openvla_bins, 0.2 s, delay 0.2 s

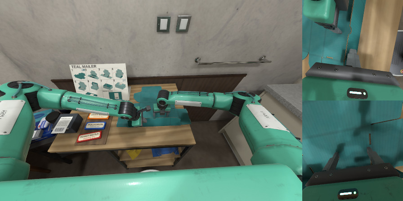R 71 110 752, 0 61 79, 100 -3 3, 85. L -41 135 661, 39 43 82, 4 88 -48, 0. Base. Camera 647, 0 -67 -74

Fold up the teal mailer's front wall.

128 128 128 128 128 128 197 128 128 136 131 128 129 0 128 128 128
